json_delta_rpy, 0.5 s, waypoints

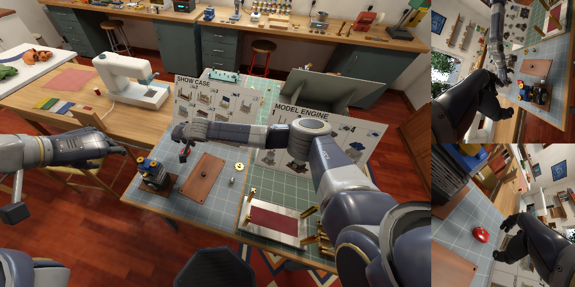R 578 96 114, 32 -17 -93, 49 87 2, 55, tips 15 12 124, 24 82 125, 6 81 125, -10 40 66, -22 39 60. L 373 269 321, 36 6 -93, -40 91 -10, 38, tips 15 -11 124, 15 -83 125, 6 -44 74, -10 -40 66, -22 -39 59. Base. Head -5 52. Camera 108 17 705, 61 -7 -79, -9 -100 2

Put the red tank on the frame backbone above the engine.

{"right": {"position": {"x": 13.0, "y": 18.0, "z": -49.9}, "rotation": {"roll": -1.1, "pitch": -0.1, "yaw": -0.7}, "thumb": {"thumb_x": 0.1, "thumb_y": 0.0, "thumb_z": 0.1}, "index": {"index_x": 0.0, "index_y": -0.6, "index_z": 0.0}, "middle": {"middle_x": -0.2, "middle_y": -0.1, "middle_z": 0.1}, "ring": {"ring_x": -0.1, "ring_y": 0.1, "ring_z": -0.3}, "little": {"little_x": 0.5, "little_y": -0.3, "little_z": 0.3}}, "left": {"position": {"x": -0.1, "y": -0.4, "z": 0.1}, "grip": 0.40, "thumb": {"thumb_x": 0.0, "thumb_y": 0.4, "thumb_z": -0.1}, "index": {"index_x": -0.1, "index_y": -0.1, "index_z": 0.0}, "middle": {"middle_x": 0.0, "middle_y": 0.0, "middle_z": 0.1}, "ring": {"ring_x": 0.0, "ring_y": 0.0, "ring_z": 0.1}, "little": {"little_x": 0.3, "little_y": 0.0, "little_z": 0.1}}, "base": {"forward": -0.1, "left": -0.2, "turn_left": 0.0}}
